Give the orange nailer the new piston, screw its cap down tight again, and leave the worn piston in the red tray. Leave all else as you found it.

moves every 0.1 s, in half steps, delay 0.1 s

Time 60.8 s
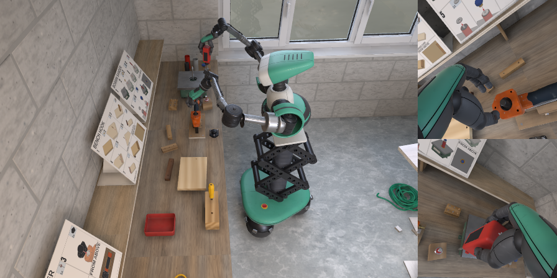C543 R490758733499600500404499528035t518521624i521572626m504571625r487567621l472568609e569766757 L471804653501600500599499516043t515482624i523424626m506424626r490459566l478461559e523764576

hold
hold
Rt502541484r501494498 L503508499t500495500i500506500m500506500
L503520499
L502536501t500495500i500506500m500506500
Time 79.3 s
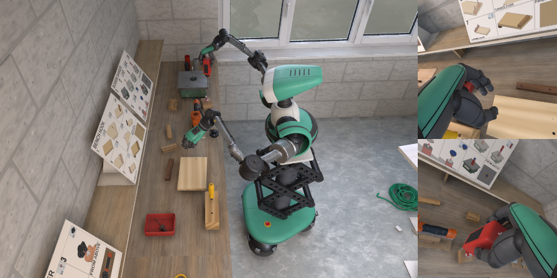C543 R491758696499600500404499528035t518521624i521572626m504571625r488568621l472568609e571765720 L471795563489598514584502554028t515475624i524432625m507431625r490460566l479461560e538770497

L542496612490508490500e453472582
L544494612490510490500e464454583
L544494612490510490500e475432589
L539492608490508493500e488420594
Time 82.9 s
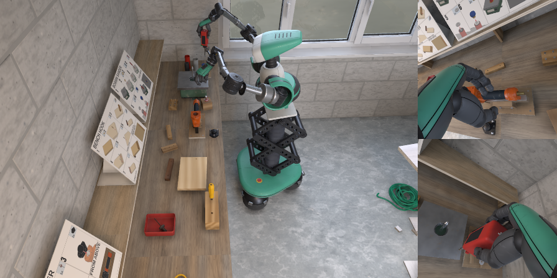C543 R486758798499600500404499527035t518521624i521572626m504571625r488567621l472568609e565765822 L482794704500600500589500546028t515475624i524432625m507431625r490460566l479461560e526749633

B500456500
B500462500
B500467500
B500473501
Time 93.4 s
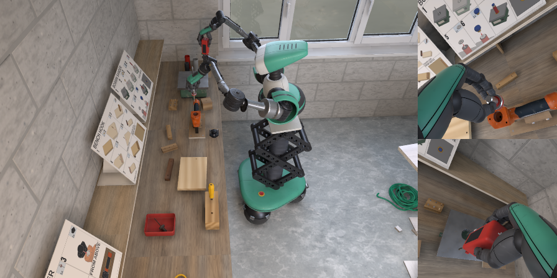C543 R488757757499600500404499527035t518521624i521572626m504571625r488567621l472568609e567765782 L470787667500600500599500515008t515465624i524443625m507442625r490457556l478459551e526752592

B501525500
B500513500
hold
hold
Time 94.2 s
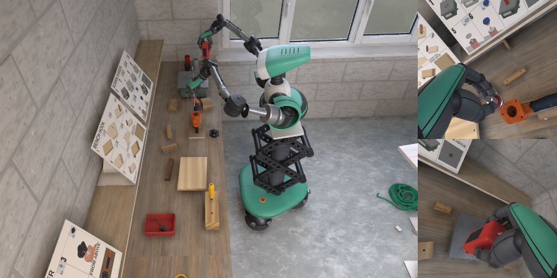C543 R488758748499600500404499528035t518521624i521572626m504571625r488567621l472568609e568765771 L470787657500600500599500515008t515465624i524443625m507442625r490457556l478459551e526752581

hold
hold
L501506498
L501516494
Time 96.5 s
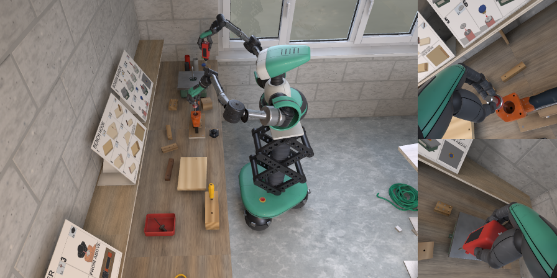C543 R488758747499600500404499528035t518521624i521572626m505571625r488568621l472568609e568765771 L471800654500600501599500515008t515465624i524443625m507442625r490457556l478459551e525757576

L503528499e499508493
L501528498e499504497
L501532498
L500538500
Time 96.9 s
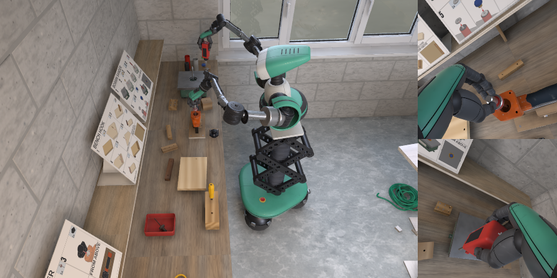C543 R488758747499600500404499528035t518521624i521572626m505571625r488568621l472568609e568765771 L471806654500600502599499515008t515465624i524443625m507442625r490457556l478459551e525759575

L500540500
L500534500m499504499
L501526498
L501520498
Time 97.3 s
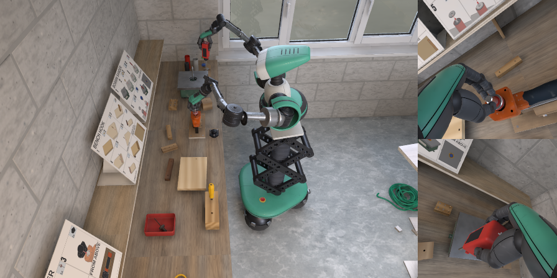C543 R488758747499600500404499528035t518521624i521572626m505571625r488568621l472568609e568765771 L471814654500600502599499515008t515465624i524443625m506442625r490457556l478459551e524763575

L503520499
L500520500
L500518500
L500510500
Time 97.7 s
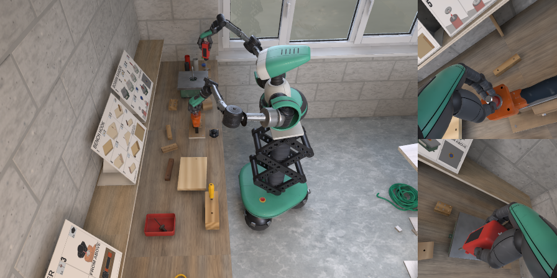C543 R488758747499600500404499528035t518521624i521572626m505571625r488568621l472568609e568765771 L471818654500600502599499515008t515466624i524443625m506442625r490457556l478459551e523765575

L501504498
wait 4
L499500497
hold
hold
Lt499496499i500502499m500502499
Rt502541484 Lt499500500i500501500m500499500
Lt500501500i500499500
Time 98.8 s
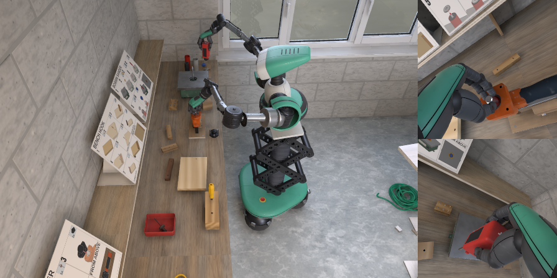C543 R488758747499600500404499528035t518521624i521572626m505571625r488568621l472568609e568765771 L471819654500600502599499515009t515466624i524443625m506442625r490457556l478459551e523765575

Lt500501500i500498500m500498500
Lt500502500i500497500m500497500
L500500500t500502500i500496500m500497500
Lt500506499i500493500m500493500r500501504l500501501
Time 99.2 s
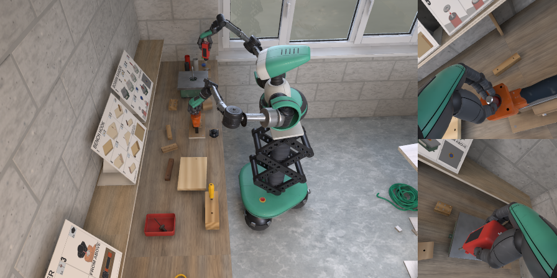C543 R488758747499600500404499528035t518521624i521572626m505571625r488567621l472568609e568765771 L471819654500600502599499515014t515469625i524440625m506439625r490457556l478459551e523765575

Ll501502505
Lt500503500r500502507l500501504
Ll500501503
Lr500499503l500500502
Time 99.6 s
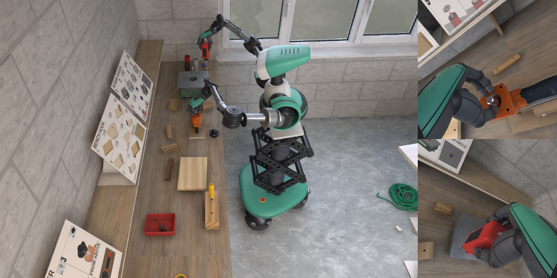C543 R488758747499600500404499528035t518521624i521572626m505571625r488567621l472568609e568765771 L471819654500600502599499515025t515474624i524434625m506433625r490459560l478460555e523765575

Lr500500502
Lr500500502l501500502
Lr500501502
Li500499500l500500502
L501496498t500503500i500496500m500497500
L501484498t500509500i500490500m500491500
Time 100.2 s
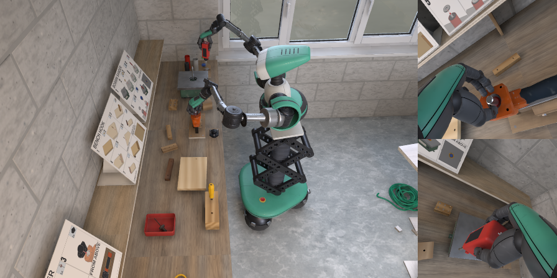C543 R488758747499600500404499528035t518521624i521572626m505571625r488567621l472568609e568765771 L471819654500600502599499515025t515474624i524433625m506433625r490459566l479461558e523765575

L503470499t500510500i500489500m500490500
L509452500e505474503
L522444501
L556456501497500501500
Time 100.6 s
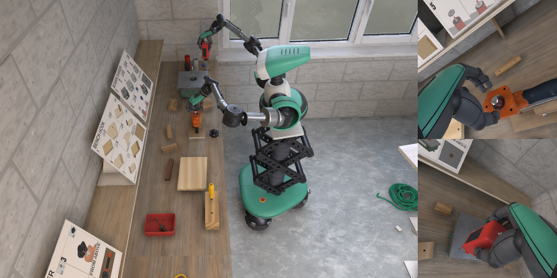C543 R488758747499600500404499528035t518521624i521572626m505571625r488567621l472568609e568765771 L472812654500600502599499515046t515483624i524422625m506423625r490460566l478460559e524763575

L590482501
L613498502e508482489
L614510503498500499500e507486492
L590544501e499504502
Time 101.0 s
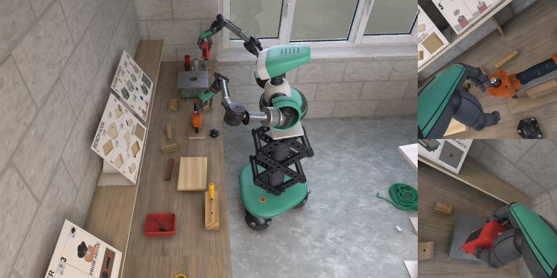C543 R488758747499600500404499528035t518521624i521572626m505571625r488567621l472568609e568765771 L489808654499600501599500515047t515484624i524422625m506423625r490460566l478460559e526759572

L558582502498500499500e490528506
L527610501e485544510
L509616500e485550510
L501612498e487552511
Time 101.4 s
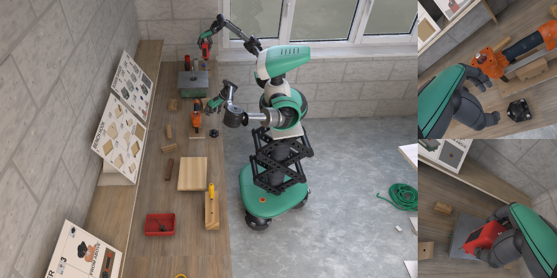C543 R488758747499600500404499528035t519521624i521572626m505571625r488567621l472568609e568765771 L500825654500600500599500515047t515484624i524422625m506423625r490460566l478460559e525763573

L501604498e489548512
L502576501e493534510
L502548501
L501520498
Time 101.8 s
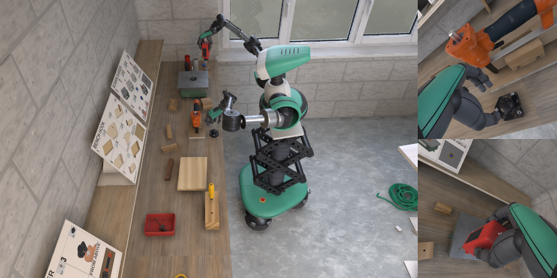C543 R488758747499600500404499528035t519521624i521572626m505571625r488567621l472568609e568765771 L500844654500600500599500515047t515484624i524422625m506423625r490460566l478460559e522772575

L501508498
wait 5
L502498501
hold
hold
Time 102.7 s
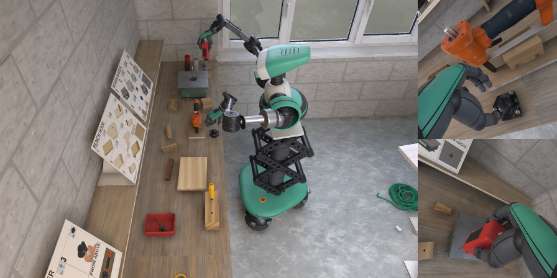C543 R488758747499600500404499528035t519521624i521572626m505571625r488567621l472568609e568765771 L500845654500600500599500515047t515484624i524422625m506423625r490460566l478460559e522773576

L501498498
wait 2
L500510500500498500500
L502524501
L503540499
L500550500
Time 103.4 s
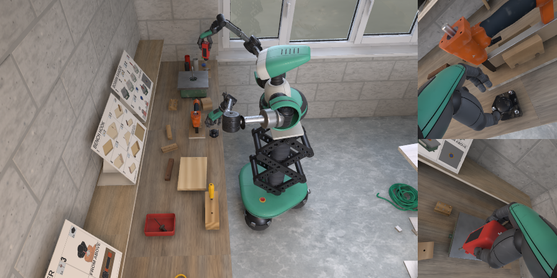C543 R488758747499600500404499528035t519521624i521572626m505571625r488567621l472568609e568765771 L500847654500600500599500516047t515484624i524422625m506423625r490460566l478460559e522774576

L500550500e497522510
L500544500e497516510
L501534498
L501528498
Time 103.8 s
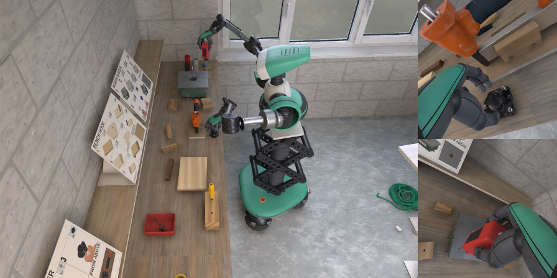C543 R488758747499600500404499528035t519521624i521572626m505571625r488567621l472568609e568765771 L500857654500600500599500516047t515484624i524422625m506423625r490460566l478460559e521779578

L501514498
hold
hold
Lt500496500i500502500m500502500
Lt500494500i500505500m500505500
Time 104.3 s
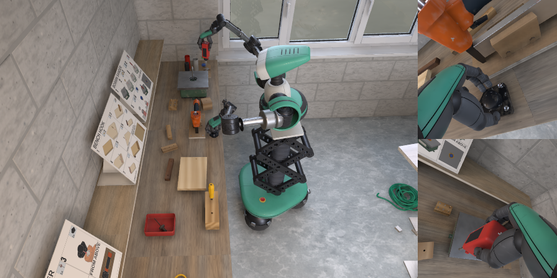C543 R488758747499600500404499528035t519521624i521572626m505571625r488567621l472568609e568765771 L500860654500600500599500516047t515484624i524422625m506423625r490460566l478460559e521781578

hold
Lt500496500i500504500m500505500
Lt500496500i500504500m500505500
Lt500496500m500505500
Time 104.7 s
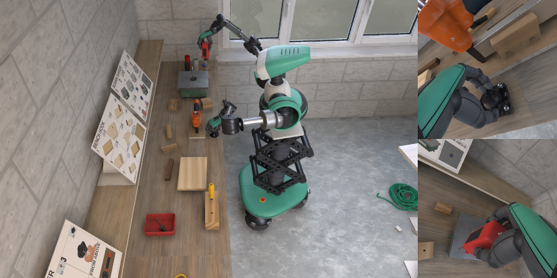C543 R488758747499600500404499528035t519521624i521572626m505571625r488567621l472568609e568765771 L500860654500600500599500516035t515478624i524427625m506428625r490460566l478460559e521781578

Lt500501500i500504500m500505500
L500500500i500504501m501500500
Lt500498500i500499501m501500500
Lt501490498i499500500m500502499
Lt501485497i499503499m500506498r500500497l501500498
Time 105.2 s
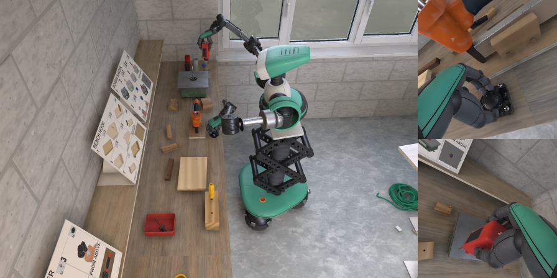C543 R488758747499600500404499528035t519521624i521572626m505571625r488567621l472568609e568765771 L500860654500600500599500516032t515478625i524430626m507431625r490460566l478460559e521781578

Lt501488497
Li499506499m500507498r500500497l501499497
Lr500500497
Ll500500498
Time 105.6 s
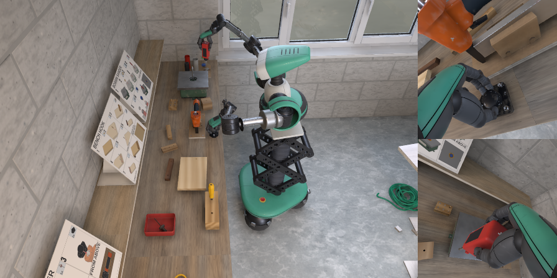C543 R488758747499600500404499528035t519521624i521572626m505571625r488567621l472568609e568765771 L500860654500600500599500516029t515475624i523430626m507432625r490460562l479460556e521781578

Lt500489498r500500497l500500498
hold
Lr500499497l500499498
L503492499
L503480499
L500458500r499499498l500499498
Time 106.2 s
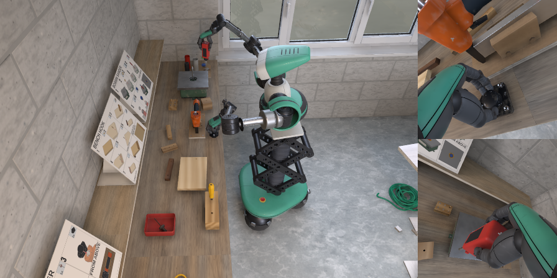C543 R488758747499600500404499528035t519521624i521572626m505571625r488567621l472568609e568765771 L500860654500600500599500516029t515475624i523430626m507432625r490459558l479459553e521781578

L500432500
L500408500t500488498e506452489
L501394498t500486497m499508498r500499499e508444489
L500388500t501484496i500506498m499509497e510442485
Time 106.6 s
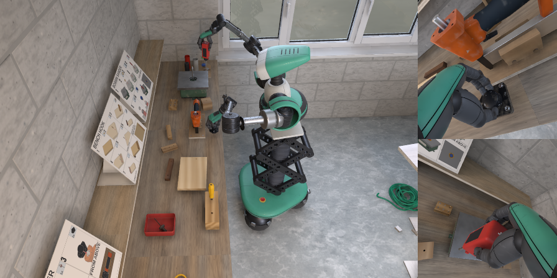C543 R488758747499600500404499528035t519521624i521572626m505571625r488567621l472568609e568765771 L500846654500600500599500516029t515475625i523430626m507432625r490458556l478458551e522772576

L503388499i500507498e511448483
L501386498r500499500e513450489
L501386498e514452492
L496386500e515450494
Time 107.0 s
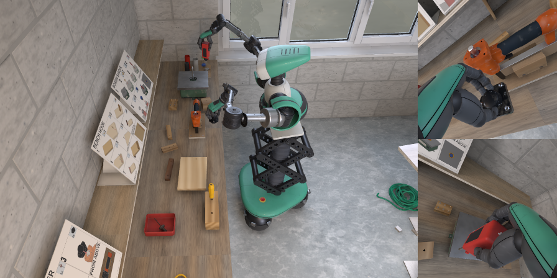C543 R488758747499600500404499528035t519521624i521572626m505571625r488567621l472568609e568765771 L500826654500600500599500516028t515475624i524431625m506432625r490457556l478458551e524764573

L487392500
L462412500
L427448497
L403480495
